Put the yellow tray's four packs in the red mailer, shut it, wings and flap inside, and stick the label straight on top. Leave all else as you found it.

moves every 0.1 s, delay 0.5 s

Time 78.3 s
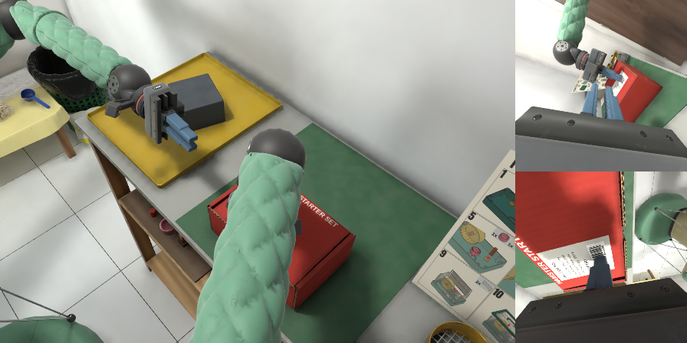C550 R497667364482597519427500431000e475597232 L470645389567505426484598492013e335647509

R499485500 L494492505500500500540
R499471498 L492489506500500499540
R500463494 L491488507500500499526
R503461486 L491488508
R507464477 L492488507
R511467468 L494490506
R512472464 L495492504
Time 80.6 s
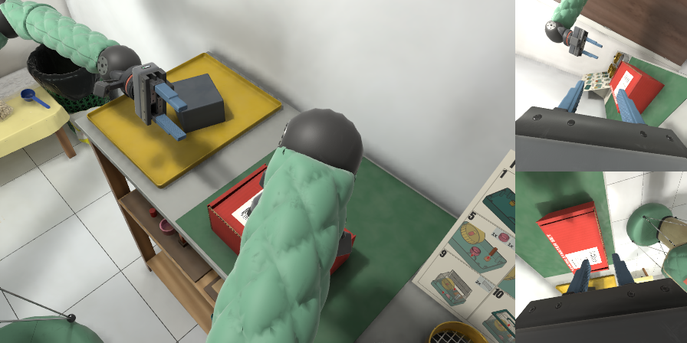C550 R506636338482597519427500431040e466603214 L465637395567505426484598492060e328648511

hold
hold
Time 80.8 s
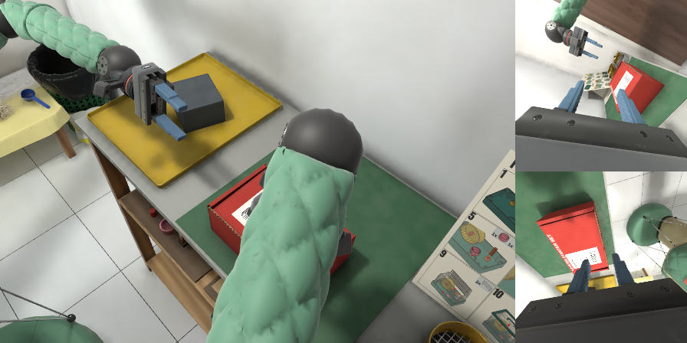C550 R506636338482597519427500431040e466603214 L465637395567505426484598492060e328648511

done
